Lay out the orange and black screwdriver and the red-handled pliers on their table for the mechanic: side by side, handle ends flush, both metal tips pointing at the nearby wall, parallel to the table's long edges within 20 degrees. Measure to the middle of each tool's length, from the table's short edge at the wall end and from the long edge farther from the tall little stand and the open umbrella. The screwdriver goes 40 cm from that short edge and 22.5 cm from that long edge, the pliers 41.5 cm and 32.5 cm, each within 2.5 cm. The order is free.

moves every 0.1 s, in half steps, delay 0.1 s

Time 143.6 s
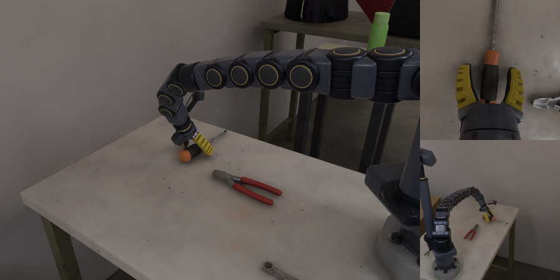C529 R484622459527588539582500442059e502555412

R500500500500500500460
R500500500500500500460
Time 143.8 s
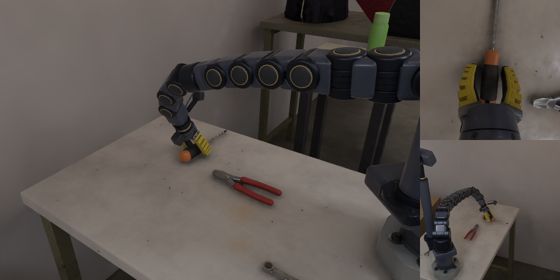C529 R484622459527588538582500442030e502555412

hold
hold
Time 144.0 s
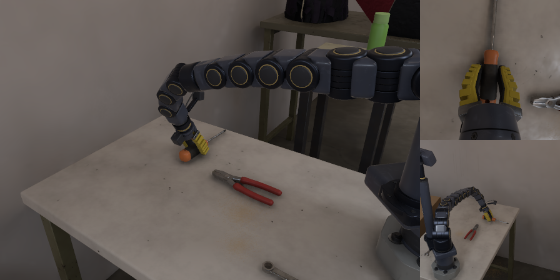C529 R484622459527588539582500442027e502555412

R500500500
R500494500
R500484500
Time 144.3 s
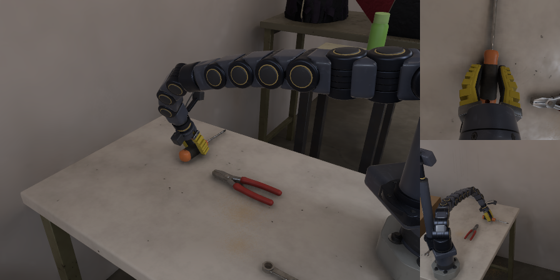C529 R484622459527588539582500442027e502555412

R500468500
R500458500
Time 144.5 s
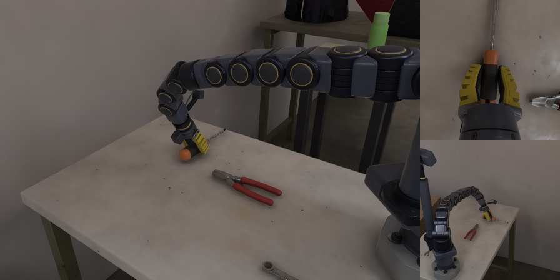C529 R484620459527588538582500442027e503553412

R500456500
R498462501
